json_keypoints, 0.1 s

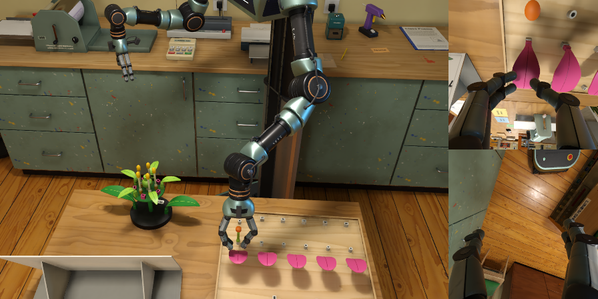R 480 -329 244, 0 0 -100, 0 100 0, 126, tips 0 -75 146, 12 74 147, -12 74 147. L 427 598 117, 18 30 -94, -88 47 -2, 21, tips 0 19 146, 12 -18 147, -12 -19 147. Base. Camera 822 1311 1111, -35 -70 -62, -90 44 0
{"right": {"points": [480.7, -329.3, 363.7, 480.5, -402.4, 243.7, 480.5, -256.3, 243.7], "thumb": [0.0, -74.9, 145.6], "index": [11.5, 73.6, 146.7], "middle": [-11.5, 73.6, 146.7]}, "left": {"points": [405.7, 562.4, 229.2, 408.9, 608.0, 116.3, 445.1, 588.8, 117.0], "thumb": [0.0, 19.4, 145.7], "index": [11.5, -18.4, 146.5], "middle": [-11.5, -18.9, 146.6]}, "base": [0.0, 0.0, 0.000]}

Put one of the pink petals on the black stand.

{"right": {"points": [480.8, -329.4, 363.5, 480.5, -402.5, 243.5, 480.5, -256.4, 243.5]}, "left": {"points": [402.7, 566.3, 226.5, 407.3, 614.0, 114.6, 442.5, 592.9, 114.6], "thumb": [0.0, 19.4, 145.6], "index": [11.5, -18.3, 146.6], "middle": [-11.5, -19.3, 146.8]}, "base": [0.0, 0.1, 0.000]}
